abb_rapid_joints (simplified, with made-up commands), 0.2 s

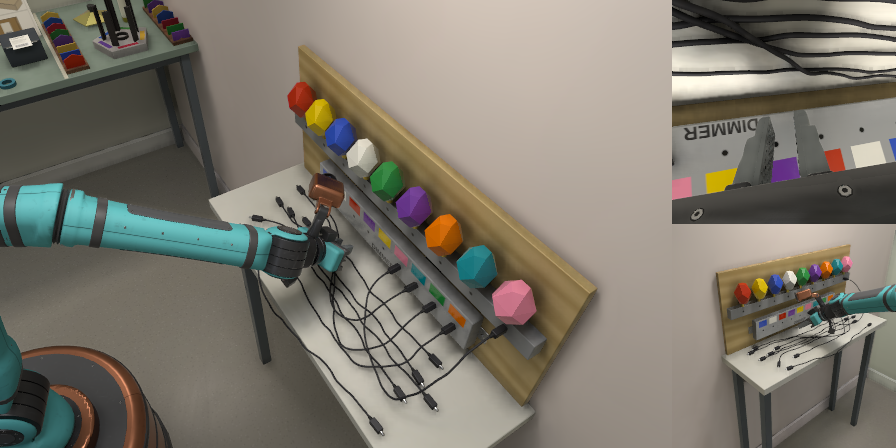R joints -1 8 108 60 35 -81, 836 124 887, 61 51 -62, -64 77 -1, 19. Camera 682 -624 1761, 13 68 -72, 98 -18 0
MoveAbsJ [-1.0,7.5,108.0,59.9,34.9,-81.4], v10, fine, tool0;
g_MoveTo 19.3;

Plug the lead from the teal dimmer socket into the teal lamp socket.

MoveAbsJ [-2.6,7.6,109.5,61.9,33.9,-83.4], v150, fine, tool0;
